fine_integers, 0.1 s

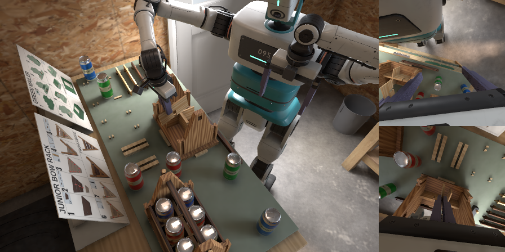R 436 -220 198, -14 6 -99, -23 -97 -2, 5. L 273 137 334, 0 0 -100, 0 100 0, 128. Base. Camera 945 258 967, -50 -37 -78, -60 80 0
43646,-22018,19798,-30699,3623,2315,476,27261,13661,33376,-34,31402,-12,12800,0,0,0

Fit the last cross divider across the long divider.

42390,-19136,18526,-30210,5483,3477,0,27266,13670,33370,-33,31403,-21,12800,-1,-1,2
